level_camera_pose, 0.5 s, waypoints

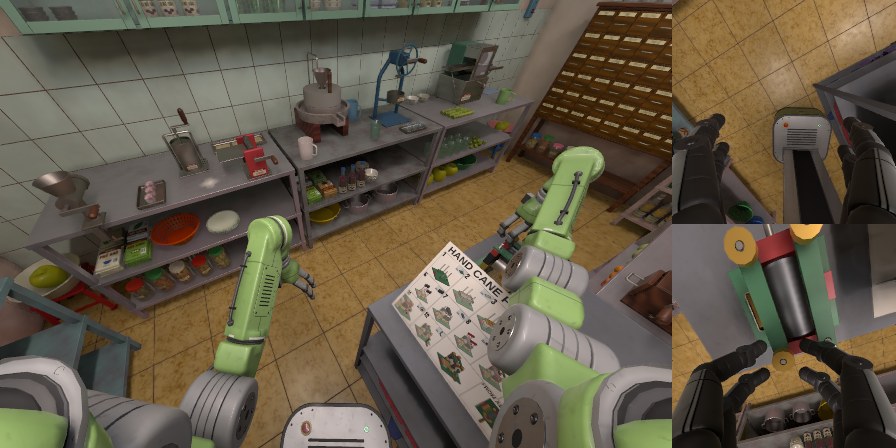R 560 536 456, 0 100 0, -98 0 -19, 35, tips 18 -26 146, 18 25 146, -18 25 146, -18 -25 146. L -145 623 322, 0 100 0, 100 0 -1, 126, tips 18 74 147, 18 -74 147, -18 -74 147, -18 74 147. Base. Camera 711, 0 72 69, 100 0 0
R640634364500600500402500481035t500500500i500500500m500500500r500500500 L464656331500600500600500499126t500500500i500500500m500500500r500500500 B500500500

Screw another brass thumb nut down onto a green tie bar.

R638634364500600500474500404035
